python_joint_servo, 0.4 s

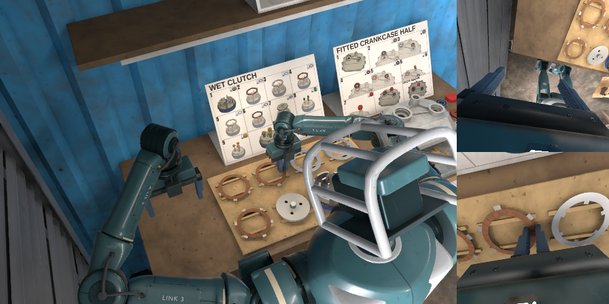R joints 85 18 -97 67 -91 81 -133, 557 -96 29, 0 0 -100, 4 -100 0, 12. L joints 136 68 -98 111 -60 115 -131, 336 319 338, 0 -1 -100, 0 -100 1, 110. Torso joints 388. Base. Camera -271 389 1126, 65 -23 -73, -39 -92 -6
right.servo_j([1.491, 0.317, -1.691, 1.174, -1.585, 1.413, -2.323])
right.gripper.move(0.012)
left.servo_j([2.367, 1.187, -1.704, 1.933, -1.046, 2.010, -2.293])
left.gripper.move(0.110)
torso.move(0.388)
base.move(0.000, 0.000, 0.000)

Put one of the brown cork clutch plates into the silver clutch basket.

right.servo_j([1.547, 0.365, -1.675, 1.262, -1.568, 1.467, -2.329])
right.gripper.move(0.000)
left.servo_j([2.367, 1.186, -1.704, 1.934, -1.045, 2.009, -2.292])
